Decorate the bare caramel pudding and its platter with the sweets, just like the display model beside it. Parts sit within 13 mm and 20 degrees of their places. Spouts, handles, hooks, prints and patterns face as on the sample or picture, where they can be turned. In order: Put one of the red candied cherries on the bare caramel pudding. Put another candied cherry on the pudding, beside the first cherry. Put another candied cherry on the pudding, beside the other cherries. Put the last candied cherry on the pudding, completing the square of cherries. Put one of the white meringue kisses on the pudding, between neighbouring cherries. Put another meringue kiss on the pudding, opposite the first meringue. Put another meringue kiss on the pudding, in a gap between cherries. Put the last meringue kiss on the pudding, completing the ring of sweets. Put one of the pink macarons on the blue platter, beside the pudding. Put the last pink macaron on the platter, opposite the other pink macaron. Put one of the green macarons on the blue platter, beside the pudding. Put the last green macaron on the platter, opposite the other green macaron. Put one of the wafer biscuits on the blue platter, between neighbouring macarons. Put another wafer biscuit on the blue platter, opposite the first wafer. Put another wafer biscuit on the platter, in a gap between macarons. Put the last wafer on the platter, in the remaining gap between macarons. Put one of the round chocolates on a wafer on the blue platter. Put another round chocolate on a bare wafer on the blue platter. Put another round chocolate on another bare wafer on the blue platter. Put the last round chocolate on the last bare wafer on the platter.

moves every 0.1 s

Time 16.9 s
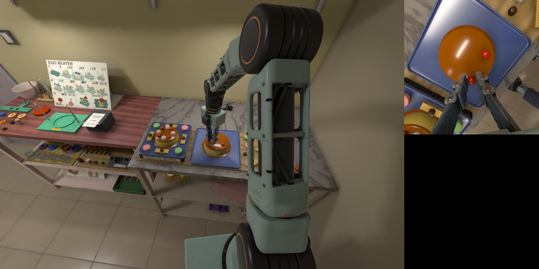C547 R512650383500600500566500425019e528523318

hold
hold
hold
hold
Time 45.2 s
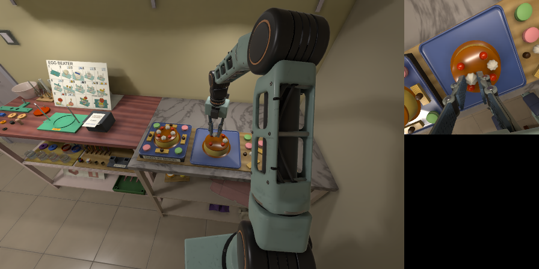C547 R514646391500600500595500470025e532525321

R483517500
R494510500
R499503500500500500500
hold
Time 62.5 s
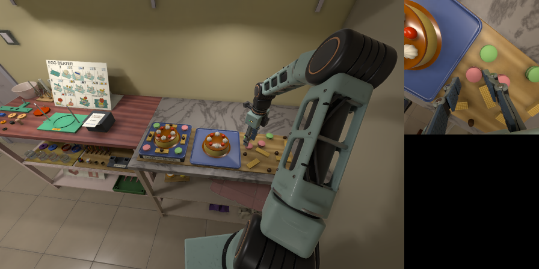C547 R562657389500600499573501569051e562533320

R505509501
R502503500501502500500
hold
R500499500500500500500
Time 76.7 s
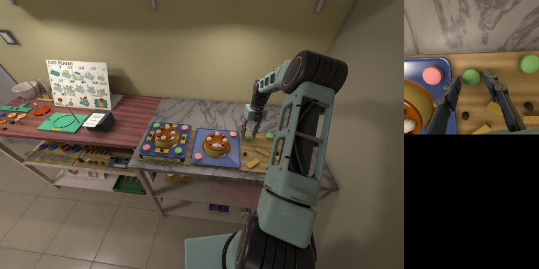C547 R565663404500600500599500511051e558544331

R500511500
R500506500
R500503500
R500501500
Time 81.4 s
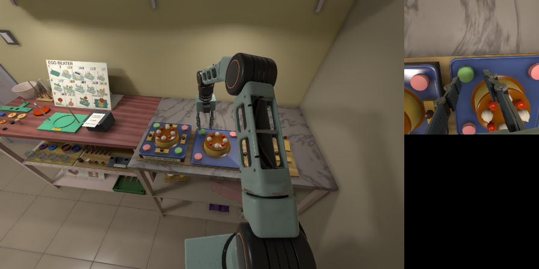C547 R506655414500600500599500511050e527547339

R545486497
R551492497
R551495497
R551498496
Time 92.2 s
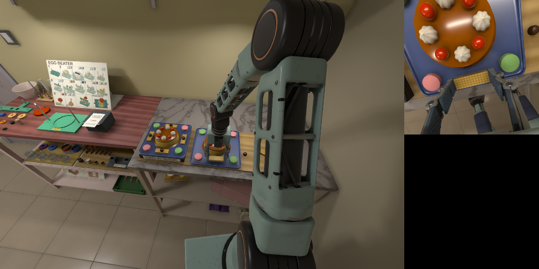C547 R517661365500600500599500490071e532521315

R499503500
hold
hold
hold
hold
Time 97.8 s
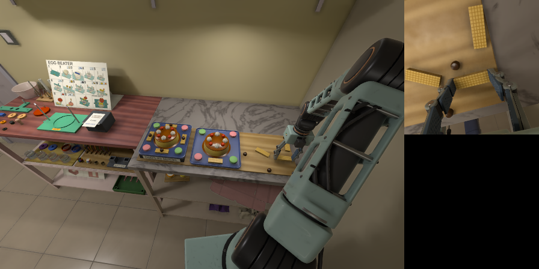C547 R603666368500600500599500485071e575533312

R476479514
R465480520499499500500
R459481523
R456482525
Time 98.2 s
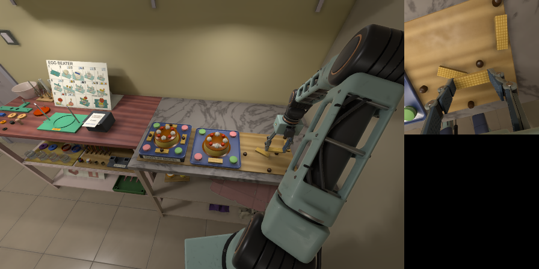C547 R589656376500600500599500485071e566529313

R455483526
R454485526
R454487526e482500509
R455488526500499500500
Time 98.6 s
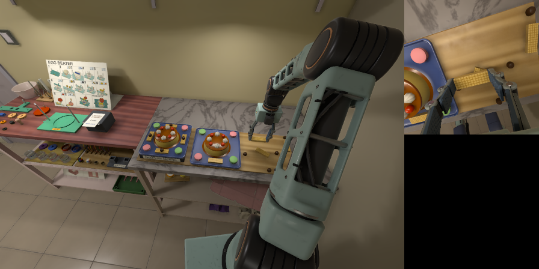C547 R569649387500600500599500485071e557528317

R455488526
R454490526
R453492526
R453496527
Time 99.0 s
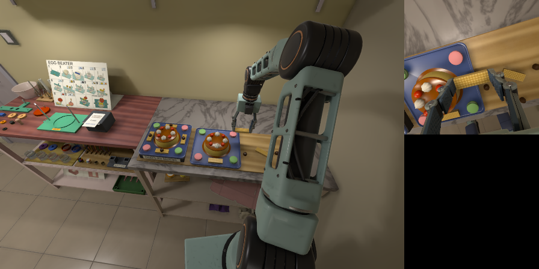C547 R549645399500600499599499486071e548530323

R453500527
R455508526501499500500
R458517524
R467529519
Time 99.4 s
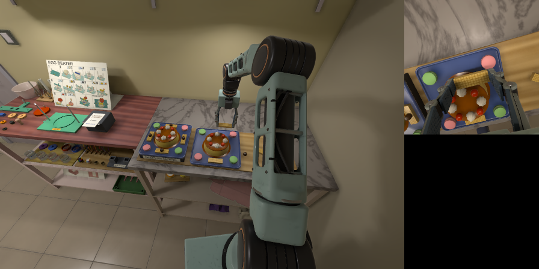C547 R529648410501600500599499487071e538538332

R476536514
R488533507
R495524503
R499512501
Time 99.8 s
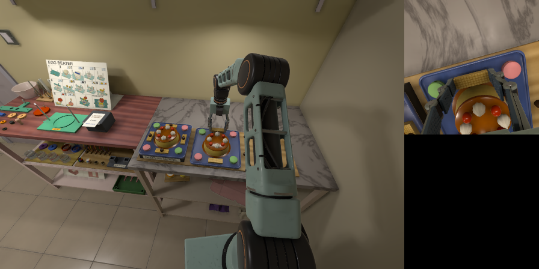C547 R523661414501600500599499487071e534548339

R500504500
hold
hold
R501506500500499500500
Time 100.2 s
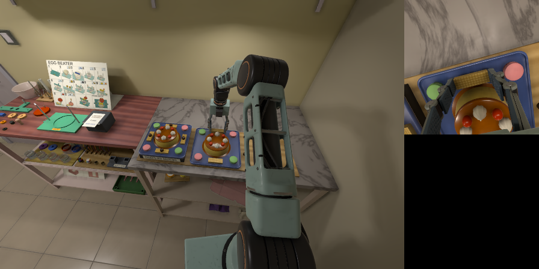C547 R523662414500600500599500487071e534548339

R502511500
R502510500
R501504500500500500509
R500501500
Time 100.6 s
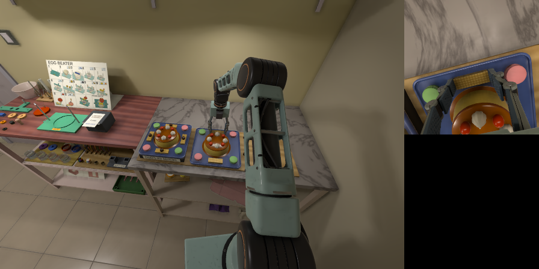C547 R523666414500600500599500488072e535550340

hold
hold
hold
hold
R500494500
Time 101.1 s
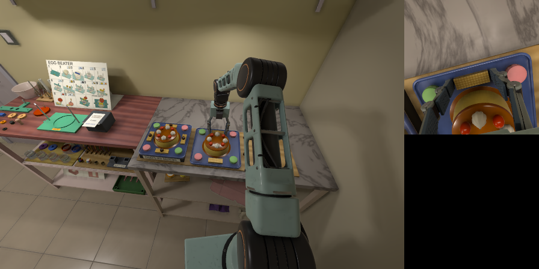C547 R523666414500600500599500488080e535550340

R501487499
R505477497500503500500
R511471493500506500500
R523473486500508500500
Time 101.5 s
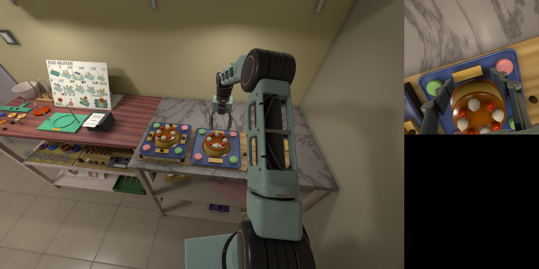C547 R526655412500600501598500482080e536544336

R533478480500509500500
R539486476499510501500e521478481
R540493475499510501500e522483483
R542500475499510500500e519486484
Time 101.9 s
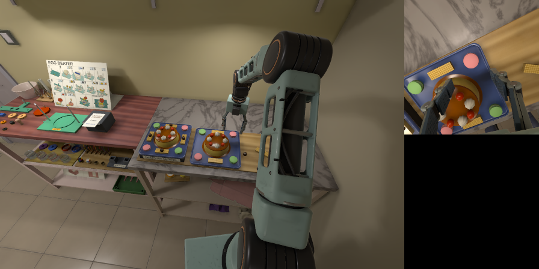C547 R543650402499600500595501468080e543534328

R542503475500510499500e517488485
R542505474500510500500e516490486
R541506474499509500500e516492488
R540507475499509500500
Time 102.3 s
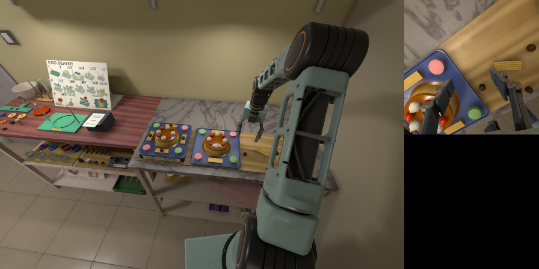C547 R561653390500600500589500455080e551530322

R541508475500510500500
R539510476500510500500
R535511479499510499500
R525513485499509499500
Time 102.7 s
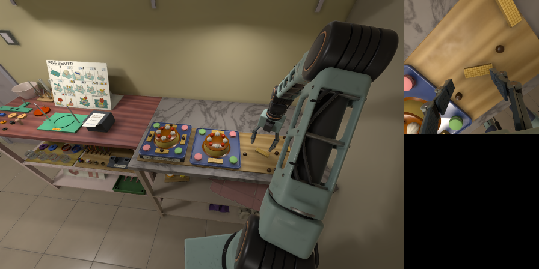C547 R577657381500600500581500442080e557529318

R515512491500507500500
R508508495500504500500
hold
hold
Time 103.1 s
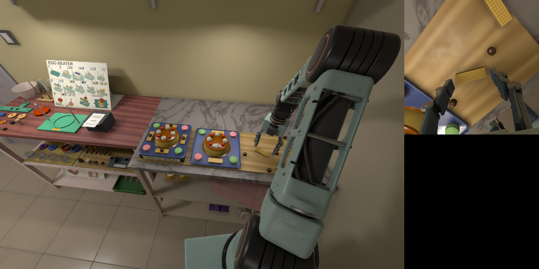C547 R580660379500600500578500438080e560530318

hold
R499508500
R499516500
R499518500
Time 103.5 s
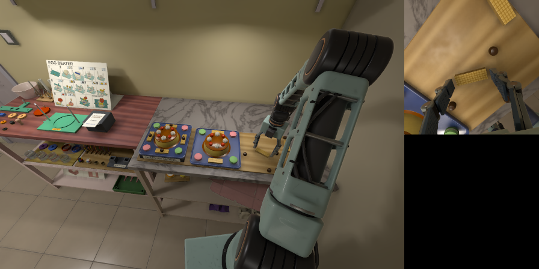C547 R580665379500600500578500438080e560532320

R499513501
R500507500
R500503500
hold
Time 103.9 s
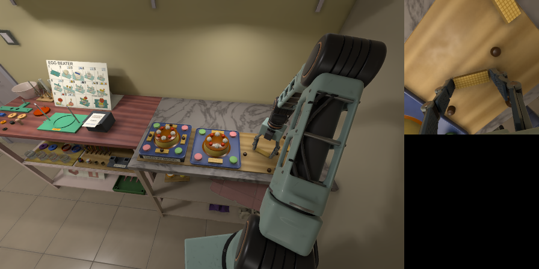C547 R580667379500600500578500438080e560534322

R500501500
R500500500500500500490
hold
R500500500
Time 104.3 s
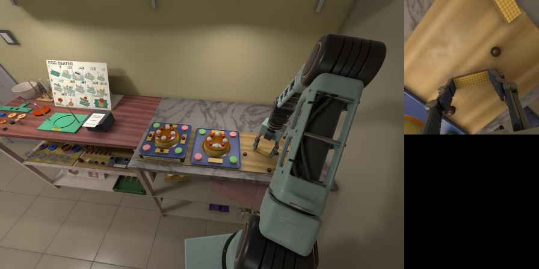C547 R580667379500600500578500438071e561534322

hold
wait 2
R499494500
R497486501500501500500
R486479503500505500500
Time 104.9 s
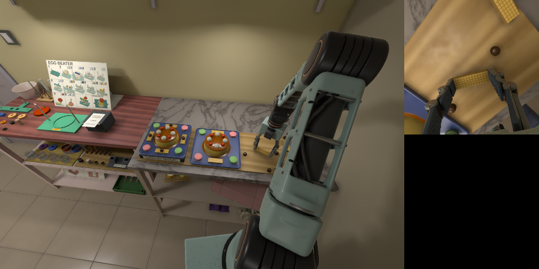C547 R579665379500600500578500437071e560532321

R474477504500509500500
R463476506500511500500
R457476507500513499500
R453478507499514500500
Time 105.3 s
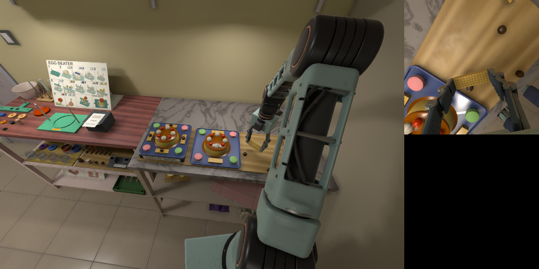C547 R564654381500600500567500426071e549525318

R451479508499514500500
R451480508500514500500
R450481508500514500500
R451482508500514500500e478496496
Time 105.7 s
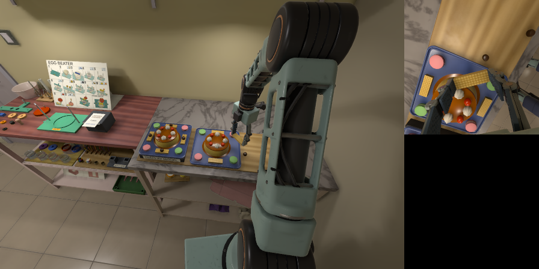C547 R543646385500600500550500413071e536522316

R450484508500514500500
R449486508500514500500
R449490508500514500500
R448497509500515500500
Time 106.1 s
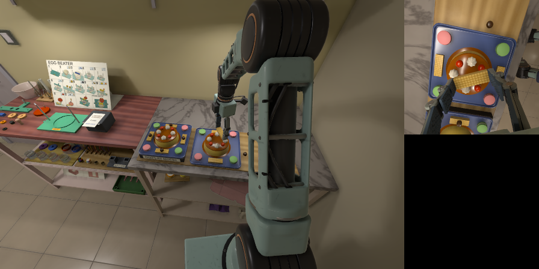C547 R521639388501600500530500405071e526521315

R450505509500515500500
R453517508500514501500
R460529506500514501500
R472539504500514500500
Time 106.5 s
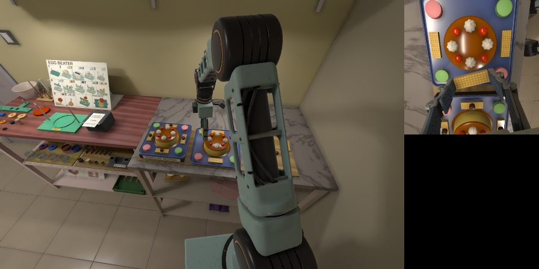C547 R503644392500600500511500401071e515527321

R482543503501514500500
R492536502501512500500
R498525500501511501500
R499512500
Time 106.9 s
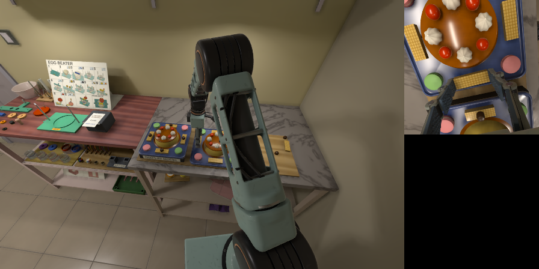C547 R496660393501600499492500400071e509535327

R500503500500502500500
hold
hold
R500506500
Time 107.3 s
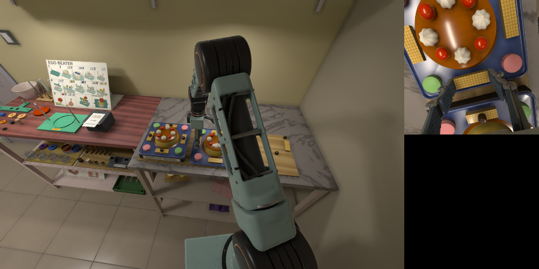C547 R496662393500600500488500401071e509536327

R500512499
R500511499
R500505500501500500510
hold
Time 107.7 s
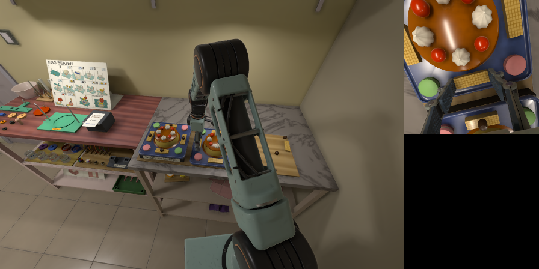C547 R496666393500600500488500401072e508537329

hold
hold
hold
hold
R500493500
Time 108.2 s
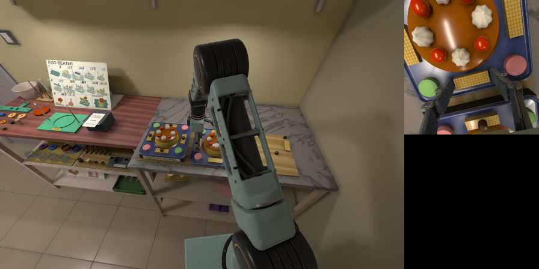C547 R496666393500600500488500401081e508537328

R501484500
R506474500
R512467500499501500500
R525464500e519481487
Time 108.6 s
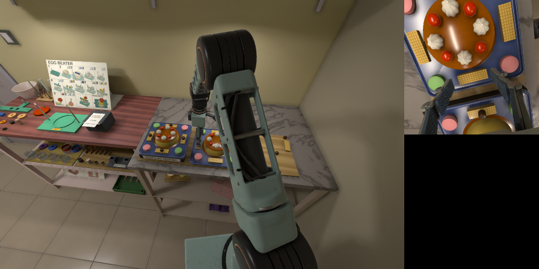C547 R498656393500600500487500401081e511532324

R537466500500502500497
R547474499
R551483499499502500500
R553492499499502500500
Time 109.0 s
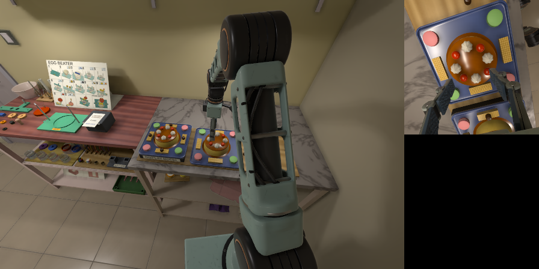C547 R514644392500600501485501401078e521525320

R555497499
R555500499500501500500
R554502499500502500500
R554505499500502500500
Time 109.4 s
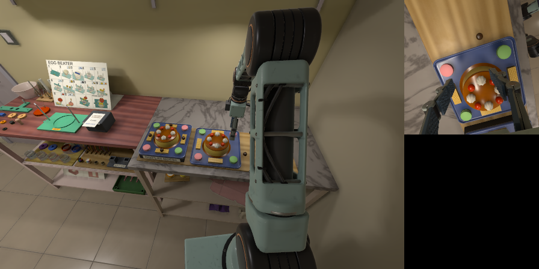C547 R541644391500600500482500402078e531524320

R554506500500502500500
R554507500500502499500
R554509499500502499500
R553509499
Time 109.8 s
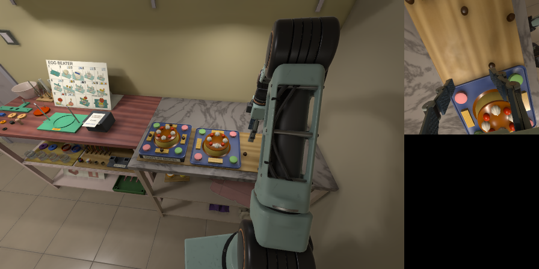C547 R565647391500600500480500402078e541528323

R554509499500502500500
R555510499e531514506
R554511499500502500500
R554511499501502500500
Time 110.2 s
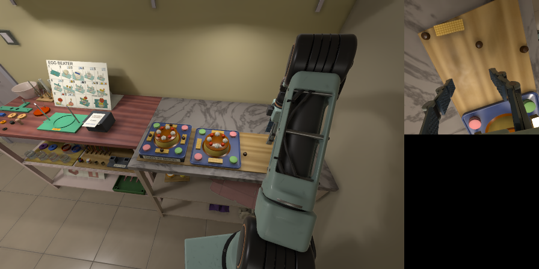C547 R588651390499600499477499403078e554534325

R553512500501502499500
R551513499
R546514499500502500500
R535513500
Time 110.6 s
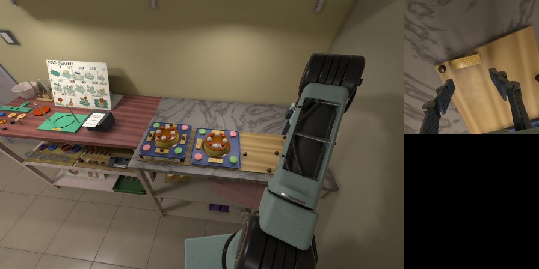C547 R610656390499600499475499403078e566544328

R522512500501501499500
R509507500501501499500
hold
hold
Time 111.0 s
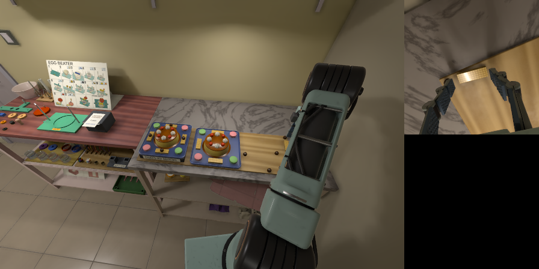C547 R616660390500600500473500404078e569548329

hold
hold
R500509499
R500518497
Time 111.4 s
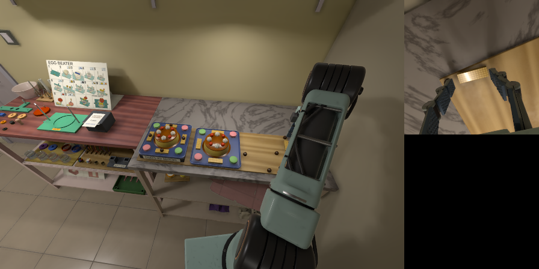C547 R616661390500600500473500404078e570548329

R499519497
R499513499
R499507500
R500504501
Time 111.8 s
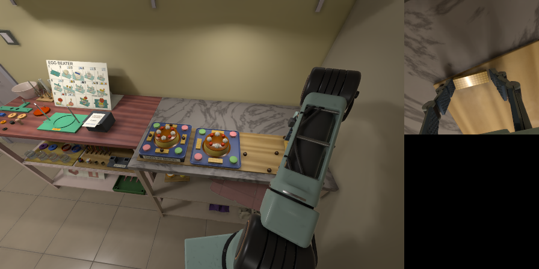C547 R616667389500600500473500404078e570551330

hold
hold
R500500500500500500493
hold
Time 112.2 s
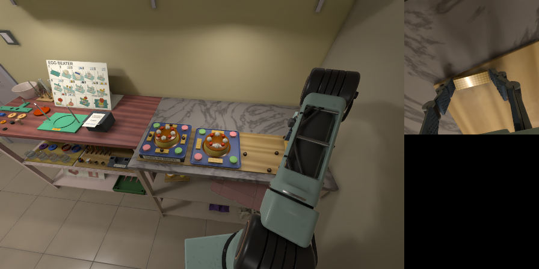C547 R616668389500600500473500404076e570551330

hold
hold
hold
hold
R499493500
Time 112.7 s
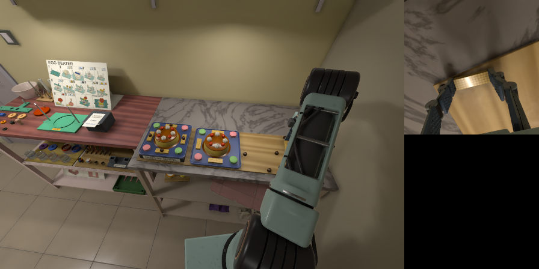C547 R616668389500600500473500404071e570551330

R496486500
R483482499500499500500
R468484498500498500500
R455487498500497500500
